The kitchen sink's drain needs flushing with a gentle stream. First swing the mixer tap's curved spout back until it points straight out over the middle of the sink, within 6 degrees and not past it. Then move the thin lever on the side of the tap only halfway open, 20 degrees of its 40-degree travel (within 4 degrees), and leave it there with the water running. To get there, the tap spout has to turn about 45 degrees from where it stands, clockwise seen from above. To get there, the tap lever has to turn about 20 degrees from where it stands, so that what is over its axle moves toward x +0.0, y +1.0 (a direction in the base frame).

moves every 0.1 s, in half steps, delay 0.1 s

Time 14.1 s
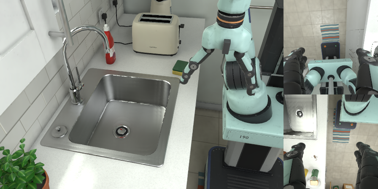C542 R551611388500600500597500477153t500408677i515590678m485590678e570551474 L617608334500600500403500523152t500592677i515409678m485409678e689548385

hold
R493502514498504502500t500504500i500497500m500497500
R482504533494508506500t500507500i500493500m500493500
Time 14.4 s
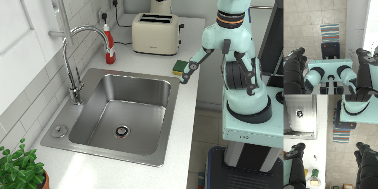C542 R550611389499600500597500476153t500409677i515589678m485589678e570552475 L617608334500600500403500523152t500592677i515409678m485409678e689548385

R466506560489514509500t500510500i500490500m500490500
R453508583487520513500t500510500i500490500m500490500
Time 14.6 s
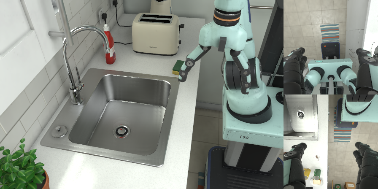C542 R547612394496600496596502471145t500416677i515583679m485583679e574554482 L617608334500600500403500523152t500592677i515409678m485409678e689548385

R444510597485522515500t500509500i500490500m500490500
R442510599485524517500t500507500i500490500m500490500
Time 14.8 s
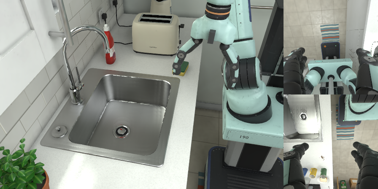C542 R541613404491599491593505463132t500422677i515576679m485576679e580558492 L617608334500600500403500523152t500592677i515409678m485409678e689548385

R442510597485524517500t500506499i500490499m500490499
R442512597485524517500t500506499i500490499m500490499
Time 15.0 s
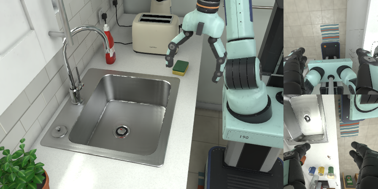C542 R534614414484598486589508455122t500426677i515570678m485570678e586564501 L617608334500600500403500523152t500592677i515409678m485409678e689548385

R442512597485524517500t500506500i500489500m500489500
R442512599485524517500t500507500i500489500m500489500
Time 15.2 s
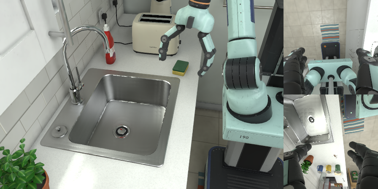C542 R528615424477596482584510447112t500430677i515564678m485564678e593570508 L617608334500600500403500523152t500592677i515409678m485409678e689548385

R440512597485524517500t500508500i500489500m500489500
R440512595485524517500t500509500i500489500m500489500
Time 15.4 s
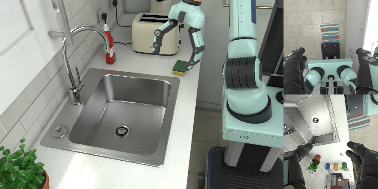C542 R522617434470593478579511439101t500434677i515557678m485557678e598576514 L617608334500600500403500523152t500592677i515409678m485409678e689548385

R440512595485526517500t500509500i500495500m500495500
R438514596485526517500t500509500i500495500m500495500
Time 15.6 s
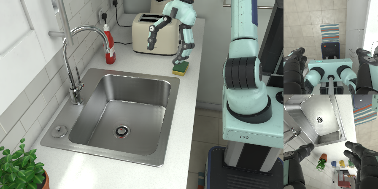C542 R515618444463590475572511432090t500440677i515552678m485552678e603582519 L617608334500600500403500523152t500592677i515409678m485409678e689548385

R438514594485526517500t500509500
R436514594487524517500t500497500i500499500m500499500
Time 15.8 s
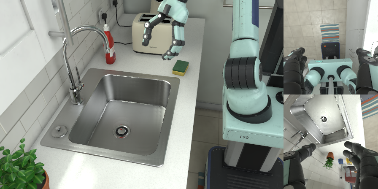C542 R509620454456586474566511425083t500445677i515550678m485550678e607587522 L617608334500600500403500523152t500592677i515409678m485409678e689548385

R436514592487524517500t500506500i500492500m500492500
R434514592485526517500t500502500i500499500m500499500
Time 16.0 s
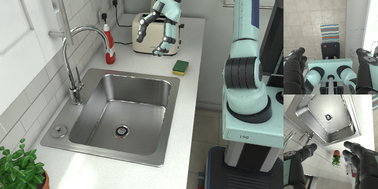C542 R502621464449582473559510420082t500444677i515549678m485549678e610592525 L617608334500600500403500523152t500592677i515409678m485409678e689548385

R432516592485526517500t500505500
R433516590485526517500t500503500
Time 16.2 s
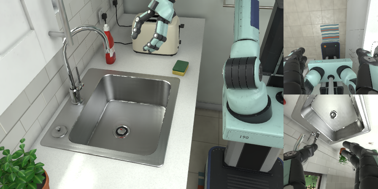C542 R495623473442577473551508414077t500448677i515547678m485547678e611597527 L617608334500600500403500523152t500592677i515409678m485409678e689548385

R429518586485526517500t500502500
R427520584485526517500e489546523
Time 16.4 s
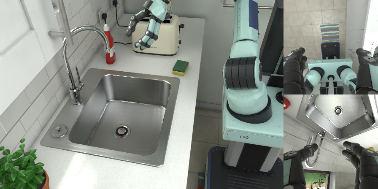C542 R487625482436572474542505410076t500450677i515548678m485548678e611602530 L617608334500600500403500523152t500592677i515409678m485409678e689548385

R428520572487524515500e483540521
R433520556489520513500e486510507
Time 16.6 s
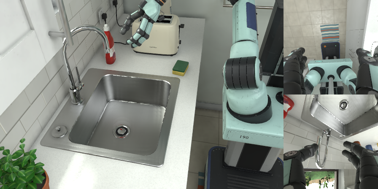C542 R479627490430567476535502406076t500450677i515548678m485548678e609606532 L617608334500600500403500523152t500592677i515409678m485409678e689548385

R446516535493514510500e488490499
R461512516498508506500e486488499
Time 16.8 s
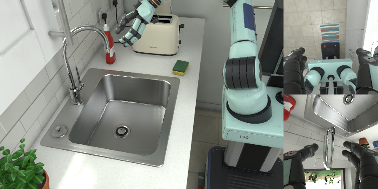C542 R473629494427564477530500405076t500450677i515548678m485548678e608606532 L617608334500600500403500523152t500592677i515409678m485409678e689548385

R476506505e486494499
Re494498500
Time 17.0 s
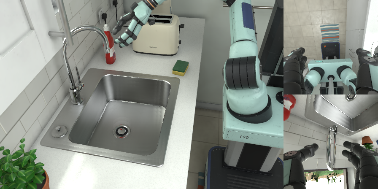C542 R470630495426563478529500404076t500450677i515548678m485548678e606605532 L617608334500600500403500523152t500592677i515409678m485409678e689548385

hold
R500498500
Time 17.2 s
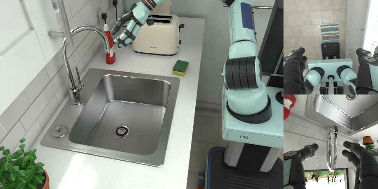C542 R470630495426563478528500404076t500450677i515548678m485548678e606605532 L617608334500600500403500523152t500592677i515409678m485409678e689548385

hold
hold
